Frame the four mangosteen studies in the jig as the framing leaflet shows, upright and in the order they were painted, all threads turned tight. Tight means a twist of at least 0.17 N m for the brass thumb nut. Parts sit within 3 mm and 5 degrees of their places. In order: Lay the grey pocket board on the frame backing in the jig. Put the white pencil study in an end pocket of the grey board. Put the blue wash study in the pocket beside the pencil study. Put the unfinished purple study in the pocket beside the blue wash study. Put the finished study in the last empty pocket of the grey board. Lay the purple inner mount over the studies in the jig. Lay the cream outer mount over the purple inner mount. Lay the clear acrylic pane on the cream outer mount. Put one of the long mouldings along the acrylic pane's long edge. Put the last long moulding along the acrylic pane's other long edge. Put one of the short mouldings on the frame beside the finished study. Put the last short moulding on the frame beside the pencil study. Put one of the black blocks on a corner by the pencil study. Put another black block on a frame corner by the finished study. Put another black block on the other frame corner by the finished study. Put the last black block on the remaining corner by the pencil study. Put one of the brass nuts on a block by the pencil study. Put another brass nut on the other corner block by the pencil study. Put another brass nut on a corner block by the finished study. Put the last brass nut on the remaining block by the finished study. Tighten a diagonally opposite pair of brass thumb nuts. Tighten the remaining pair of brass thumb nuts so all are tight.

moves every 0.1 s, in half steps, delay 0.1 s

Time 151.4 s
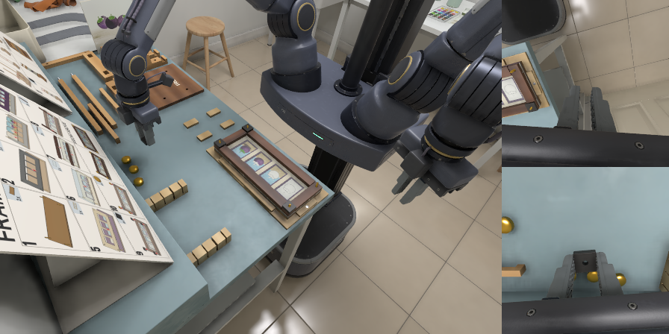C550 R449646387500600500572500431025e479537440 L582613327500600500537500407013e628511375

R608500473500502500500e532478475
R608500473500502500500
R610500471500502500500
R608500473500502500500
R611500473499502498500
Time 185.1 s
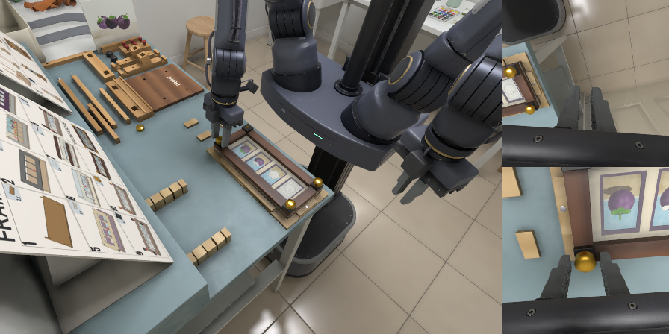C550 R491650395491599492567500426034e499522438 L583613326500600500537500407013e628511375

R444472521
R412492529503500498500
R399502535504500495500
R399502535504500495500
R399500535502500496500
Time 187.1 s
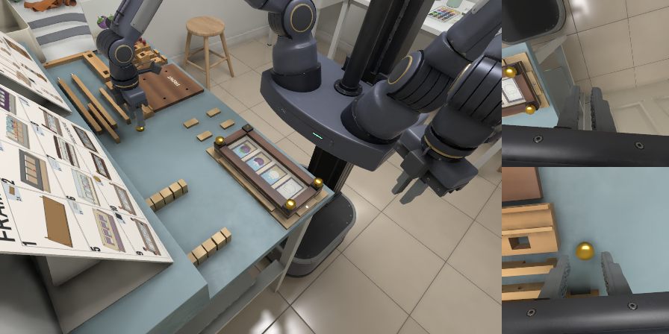C550 R428655416500600500566500425037e470544457 L582613327500600500537500407013e628511375

R501528502
R500532500
R501528502
R503516501
R503504501
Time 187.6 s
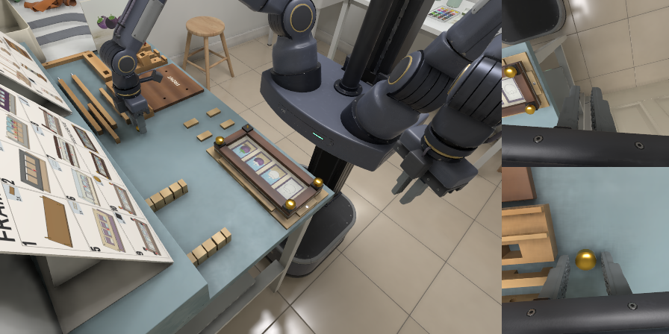C550 R428662416500600500566500425037e468548455 L582613327500600500537500407013e628511375

hold
R501498502500498500476
hold
hold
R502498499
hold
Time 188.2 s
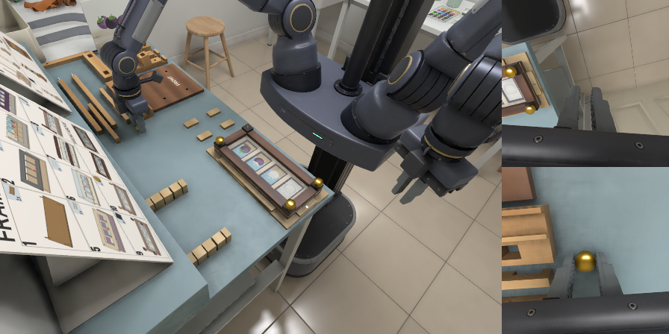C550 R428662416500600500567500426024e468548455 L582613327500600500537500407013e628511375

hold
hold
hold
R501486502 L494504506500484500521
R501470502 L485508510500468500500
R503446501 L471514514500462500500
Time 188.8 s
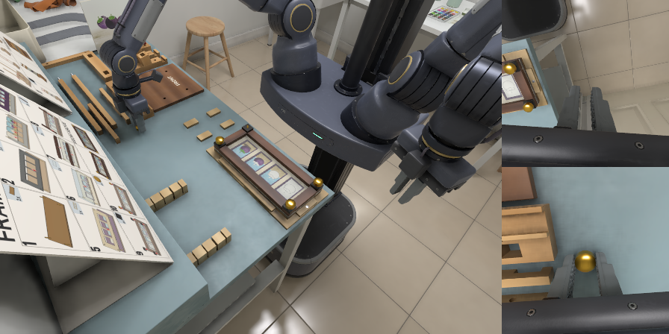C550 R428660416500600500567500426024e468546456 L581614328500600500547500412013e627511374

R507430500 L457522518500460500500
R522432501 L447526521501460502500
R542446500 L446526522501462502500
R571470496 L448526523500462500500
R593486494 L447528524500460500500
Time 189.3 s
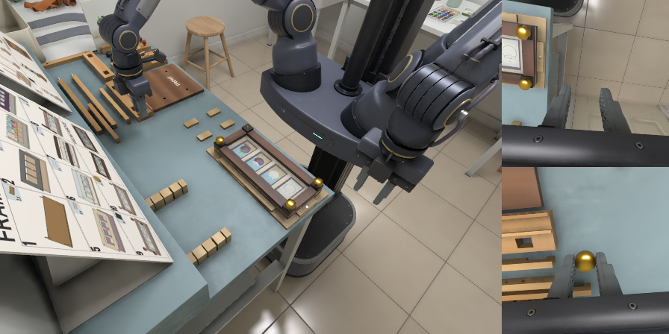C550 R437645415499600500567500426024e477534459 L567620333500600500576499435034e622513361

R605496494 L446526522501460502500
R606498492 L446526522501462502500
R609500493 L446526522501462502500
R606500495 L446526522501462502500
R607498494 L446526522500460500500
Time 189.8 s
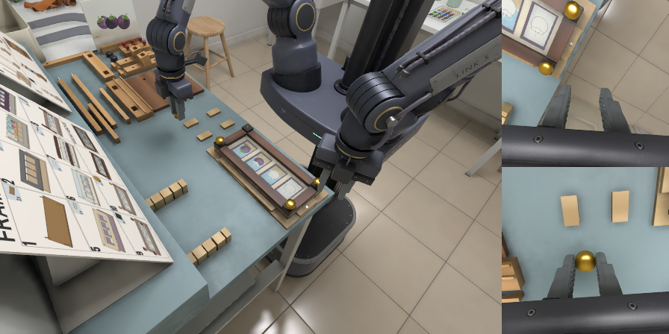C550 R466645413499600500567500426024e487525457 L552628339500600500594500466034e609517350

R609498493 L444526523500460500500
R607500494 L448528523499460503500
R607500494 L453528520499462503500
R609498493 L469530515500462500500
R606498492e531488474 L480534510500460500500
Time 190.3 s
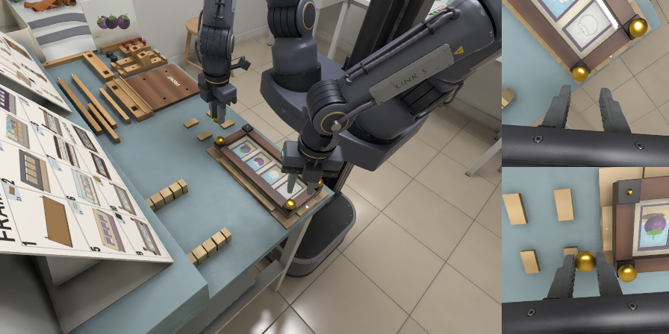C550 R495645411499600500567500426024e498519451 L539636344500600500600500503034e594522345

R582500496e523494476 L493536504500462500500
R558500499 L498536501500462500500
R532500499 L501530502501462502500
L501522502499456503500
L501510502500434500500
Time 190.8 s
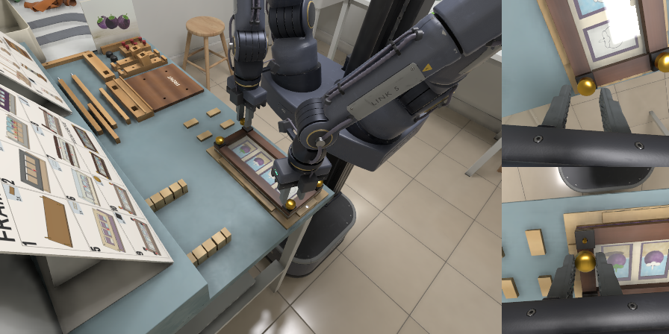C550 R508645410500600500567500426024e503517447 L537645344500600500592500539034e585524344

L501502502500410500500
L501498502500398500500e484490524
L501498502500396500500
L501498502500396500500
L501498502500402500500e466486547
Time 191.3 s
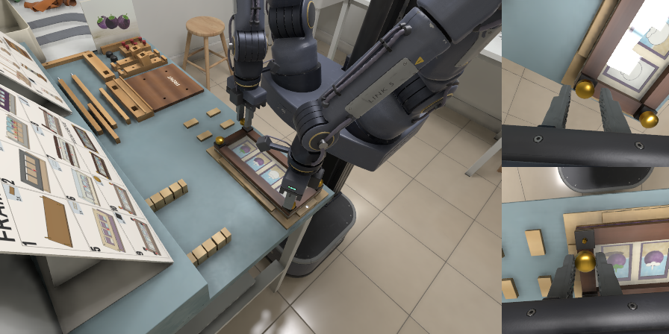C550 R508645410500600500567500426024e502518447 L537645344500600500524500597034e580521351

L501498502500438500500
hold
L502500499500498500500
hold
hold
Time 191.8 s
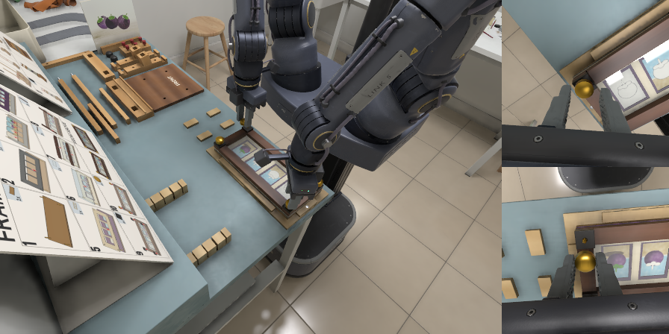C550 R508645410500600500567500426024e502517447 L537645344500600500496500600034e577520356

hold
R505500504
R509504506
R513510509
R515512512
R512510511
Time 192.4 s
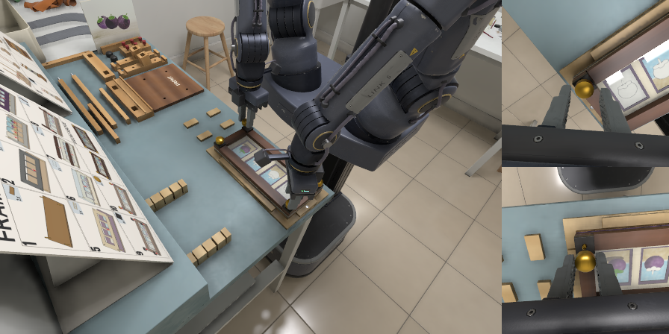C550 R510647412500600500567500426024e503518444 L537645344500600500497500600034e577520356

R508506509
R505506504500502500500
R504506502
R501506502
R501506502
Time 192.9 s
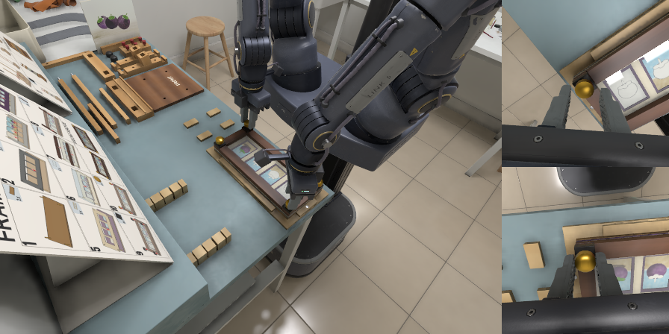C550 R511649413500600500566500425024e504518442 L537645344500600500497500600034e577520356

R501508502
R501506502
hold
hold
R503502501500500500510
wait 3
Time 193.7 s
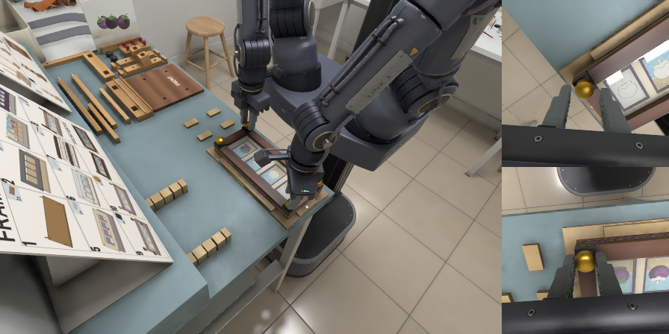C550 R511650413500600500566500425024e504519440 L537645344500600500497500600034e577520356

R501500502
hold
hold
hold
R501502502500482500500 L501504502e491500508
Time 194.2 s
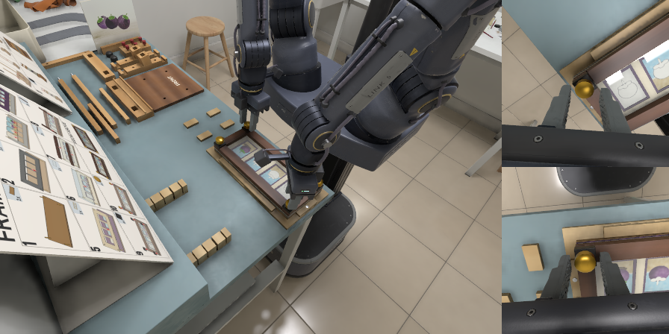C550 R511651413500600500566500425034e504519440 L537645344500600500497500600034e577520356

R501504502500462500500 L503508501e485502510
R501502502500434500500 L504516502e478506507
R501500502500406500500 L504522502e473510505
R500500500500392500500 L503522501e474512504
R500500500500392500500 L503516501e480510503
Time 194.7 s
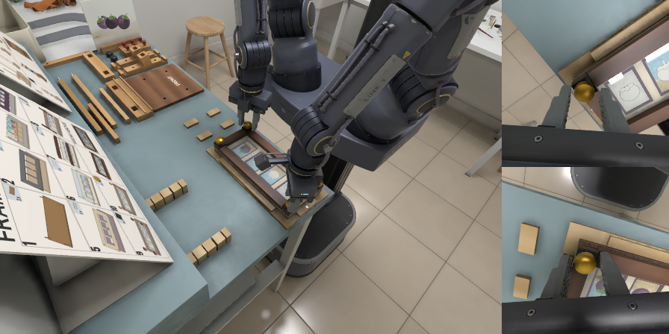C550 R511651413500600500597500475034e498522443 L538650344500600500497500600034e571522358

R503498501500394500500 L503508501
R503498501500392500500
R501500502500390500500
R501500502500392500500
R501500502498394501500
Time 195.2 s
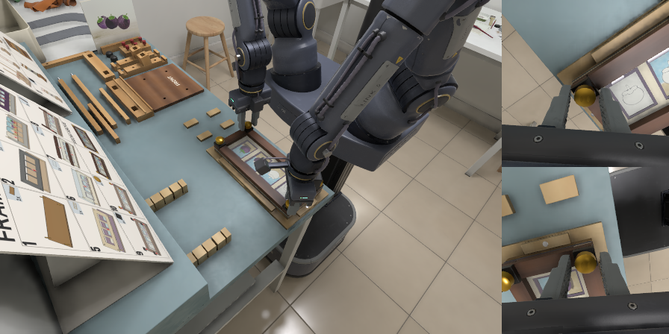C550 R511651413500600500572500570034e490525446 L538651344500600500497500600034e570522358

R501498502498394501500
R503498501500392500500
R503500501500392500500
R501500502500392500500
R501500502500394500479 L501498502500500500479
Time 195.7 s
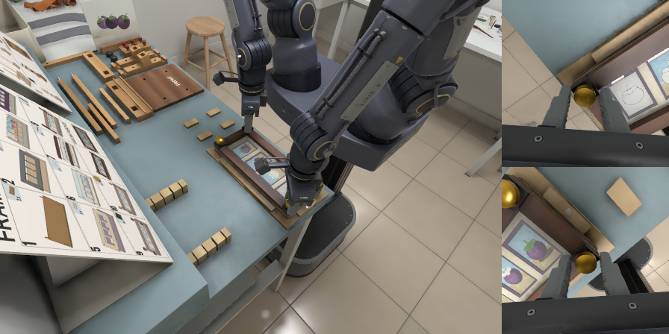C550 R511651413500600500478500598034e484529450 L538651344500600500497500600034e570522358

R500498500500392500500
R500498500500396500500
R501500502500436500500
R503500501498476501500 L501500502
hold
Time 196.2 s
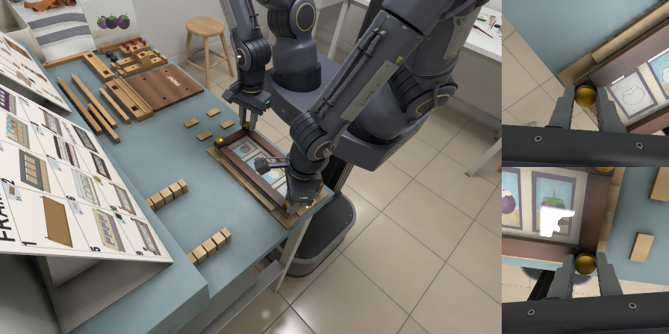C550 R511651413500600500415500553024e481532452 L538651344500600500497500600024e570522358

R503500501500500500500
hold
hold
R503500501500548500500 L501500502500546500500e501502494
R503500501500594500500 L501500502500594500500
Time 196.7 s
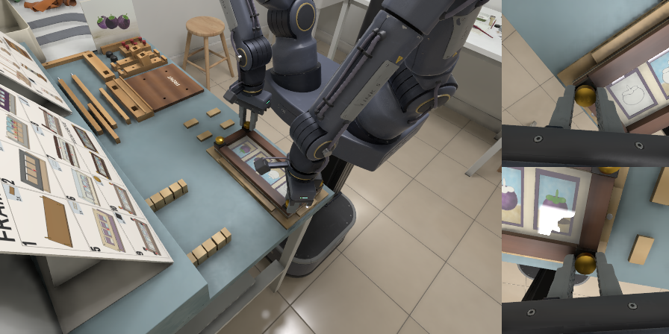C550 R511651413500600500423500564024e482531451 L538651344500600500510500600024e570522358

R503500501500610500500e514490492 L501500502500612500500
R503500501500612500500 L501500502500614500500
R503500501500614500500 L501500502498612501500
R503500501499612498500 L501500502499610503500
R504500500499612498500 L501500502501610502500
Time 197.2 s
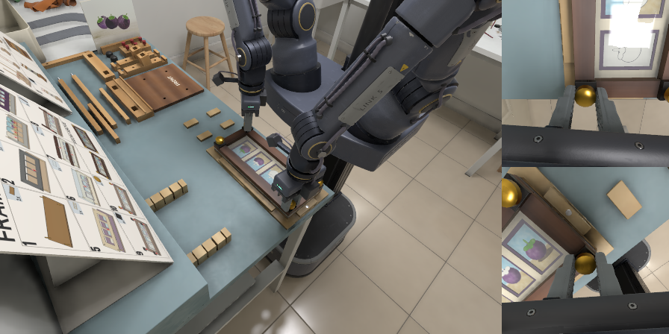C550 R511651413500600500516500599024e487527449 L538651344500600500591500542024e576524350

R504500500500612500500 L501500502500612500500
R503500498500610500500 L501500502500610500500
R503500498500612500500 L499500503501612502500
R503500498500612500500 L499500503501610502500e523518465
R502500499497612499500 L499500503500610500500
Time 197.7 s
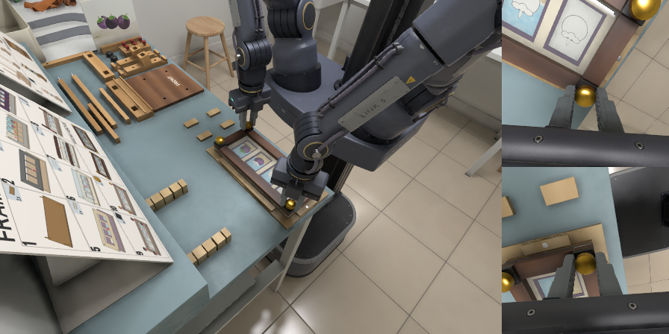C550 R511651413500600501593500536024e494523445 L538651344500600500582500442024e582528341

R502500499497612499500 L499500503500612500500
R501500497500610500500 L499500503499610503500
R501500497500610500500 L499500503501610502500
R501500497498612501500e528490480 L501500502500612500500e520522468
R501500497498612501500 L501500502500612500500
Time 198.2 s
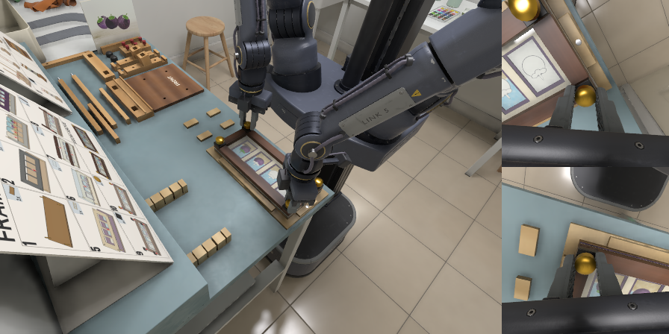C550 R511651413500600500577500436024e502520440 L538651344500600500489500401024e587532334

R501500497498610501500 L501498502500610500500
R499500498498610501500 L499498503498608501500
R500500500500612500500 L499498503498610501500
R500500500500612500500 L499498503498612501500
R500500500498610501500 L501498502500612500500e517524475
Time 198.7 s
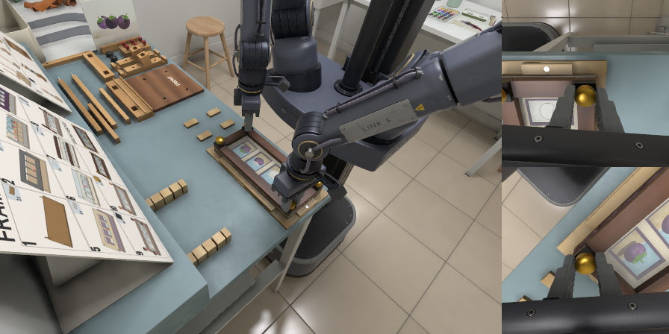C550 R512651413500600500483500401024e511518435 L538651344500600500409500459024e591537328

R500500500500610500500 L501498502500610500500
R500500500500610500500 L501498502500610500500
R500500500500610500500 L501498502501610502500
R501500502500610500510 L501498502499610503510
R501500502501610502500e525500484 L501498502498610501500
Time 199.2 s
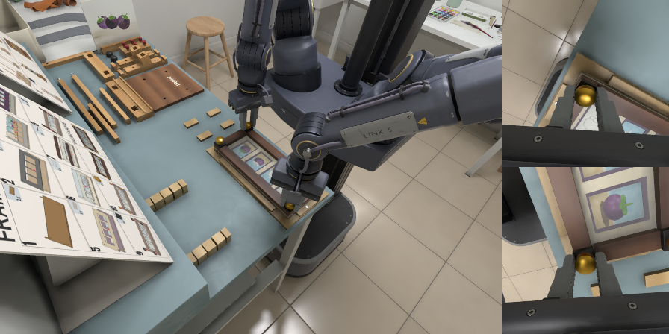C550 R511651413500600500406500466024e519517431 L538651344500600500419500558024e595543323

R501500502501602502500 L501498502500602500500
R501500502500564500500 L501498502500566500500
R501500502500514500500e510502494 L501498502500516500500e505508492
R500500504500456500500 L500500504501458502500
R499500503500410500500 L501500502501410502500
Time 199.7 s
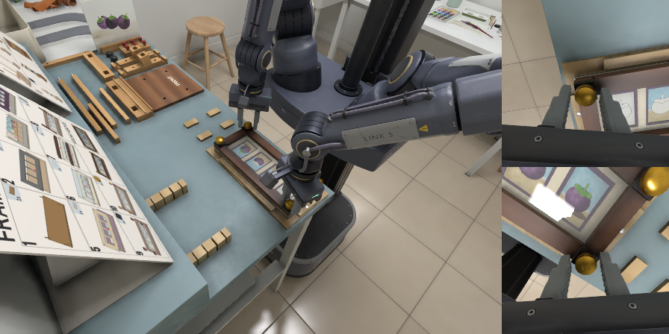C550 R511651413500600500400500501034e522517429 L538651344500600500445500583034e596545321

R499498503500390500500 L499498503500390500500
R501498502498390501500 L499498503502390499500
R501498502498388501500 L501498502502388499500e488484515
R501500502500388500500 L501498502500388500500
R501500502500390500500 L501498502500390500500
